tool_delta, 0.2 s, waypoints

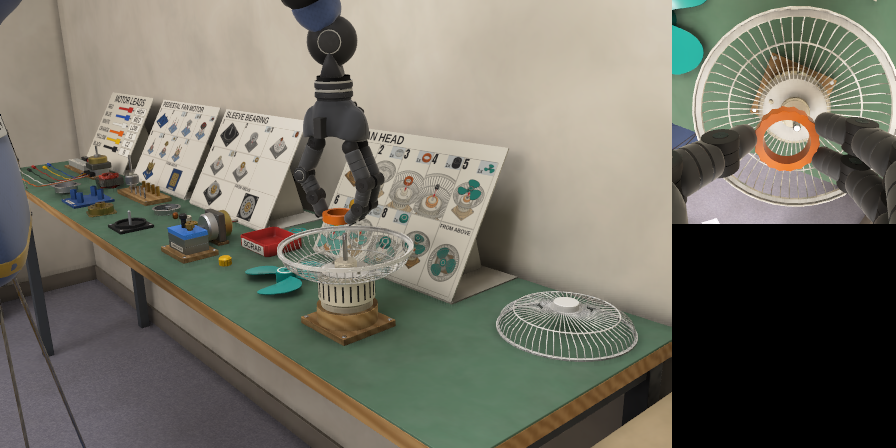R -8 284 1062, 0 100 1, 84 1 -55, 44, tips 0 -33 176, 15 33 178, -15 34 178. Base. Camera 490, -1 28 96, 100 4 0

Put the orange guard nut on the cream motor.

R496512520499499500485t500517495i500486496m500486497 B500500500
